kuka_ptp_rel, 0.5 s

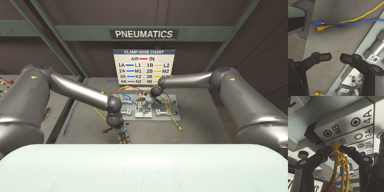R joints 75 20 -116 82 -38 -5 -10, 533 -19 74, 9 32 -94, -94 35 3, 11, tips 0 -16 143, 23 92 138, 0 13 145, -23 91 138. L joints 80 30 -121 131 -68 -30 26, 284 144 137, 1 1 -100, 95 32 1, 15, tips 0 17 129, 23 -102 129, 0 -16 130, -23 -98 133. Torso joints 924. Base. Head 0 57. Camera 125 0 817, 54 0 -84, 0 -100 0

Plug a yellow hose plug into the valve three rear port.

R: PTP_REL {A1 3.78, A2 4.31, A3 -0.09, A4 8.31, A5 -1.68, A6 -1.55, A7 2.73}
R: GRIP(31.8)
R: SET_thumb({thumb_x 0.0, thumb_y -4.4, thumb_z 0.7})
R: SET_index({index_x 0.0, index_y 5.6, index_z -4.3})
R: SET_middle({middle_x 0.0, middle_y 5.2, middle_z 1.5})
R: SET_ring({ring_x 0.0, ring_y 5.5, ring_z -5.3})
L: PTP_REL {A1 -0.16, A2 -0.12, A3 -0.11, A4 -0.01, A5 0.03, A6 -0.27, A7 0.11}
L: GRIP(14.8)
SET_torso({t1 1.2})
